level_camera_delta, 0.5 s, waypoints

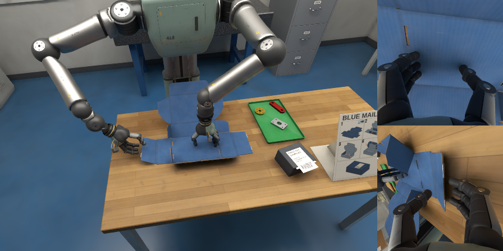R -278 807 643, 64 76 5, -76 64 -8, 42, tips 0 -27 145, 23 26 147, 0 33 148, -23 25 146. L 47 849 685, 1 100 -1, -99 1 -11, 80, tips 0 49 145, 23 -48 146, 0 -48 146, -23 -48 147. Base. Camera 869, -3 72 69, 100 4 0

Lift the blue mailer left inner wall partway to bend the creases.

R523528502500500500494t500500500i500500500m500494499r500500500 L500513501500500496508t500508501i500500500m500500500r500504500 B500500500
